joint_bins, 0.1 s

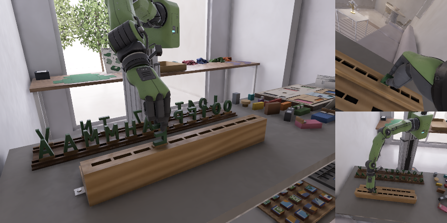R joints -61 110 53 21 140, 453 -701 135, 4 7 -100, 85 -53 0, 2, tips 15 33 125, 16 58 126, 6 44 72, -10 40 64. Torso joints 683. Base. Camera 699 -1086 321, -48 82 -32, 87 50 -3

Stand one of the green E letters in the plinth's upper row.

128 128 128 128 128 16 128 127 128 128 129 128 128 128 128 128 128 128 128 128 128 128
